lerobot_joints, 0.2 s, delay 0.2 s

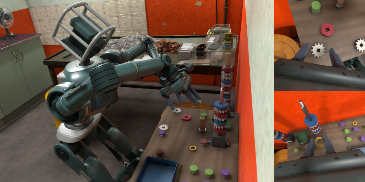R joints 125 15 -111 97 -99 69 85, 545 -13 236, 66 0 -75, 1 -100 0, 28. L joints 109 75 -124 136 -118 51 41, 398 231 46, 45 -24 -86, -47 -88 0, 64. Torso joints 265. Base. Camera 675 -863 741, -38 80 -46, 92 37 -12
{"right_j1.pos": 125.0, "right_j2.pos": 14.7, "right_j3.pos": -110.8, "right_j4.pos": 97.2, "right_j5.pos": -99.1, "right_j6.pos": 68.6, "right_j7.pos": 84.9, "right_grip.pos": 26, "left_j1.pos": 109.3, "left_j2.pos": 74.9, "left_j3.pos": -124.0, "left_j4.pos": 135.8, "left_j5.pos": -117.8, "left_j6.pos": 51.1, "left_j7.pos": 41.5, "left_grip.pos": 58, "t1.pos": 264.8, "forward.pos": 0.0, "left.pos": 0.0, "turn_left.pos": 0.0}

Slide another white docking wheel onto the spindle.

{"right_j1.pos": 124.3, "right_j2.pos": 13.4, "right_j3.pos": -104.1, "right_j4.pos": 79.1, "right_j5.pos": -90.7, "right_j6.pos": 67.4, "right_j7.pos": 58.3, "right_grip.pos": 22, "left_j1.pos": 109.3, "left_j2.pos": 74.8, "left_j3.pos": -124.0, "left_j4.pos": 135.7, "left_j5.pos": -117.8, "left_j6.pos": 51.0, "left_j7.pos": 41.4, "left_grip.pos": 58, "t1.pos": 264.8, "forward.pos": -0.1, "left.pos": -0.1, "turn_left.pos": 0.0}
